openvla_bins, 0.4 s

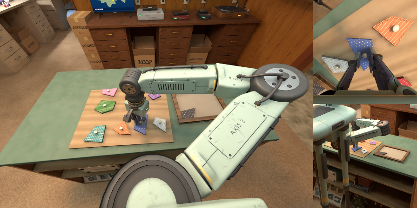R -77 83 579, 0 63 78, -91 -33 27, 20. Base. Head -5 51. Camera 541, 0 -63 -78

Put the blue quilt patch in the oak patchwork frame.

128 126 126 128 128 128 25 128 128 128 128 128
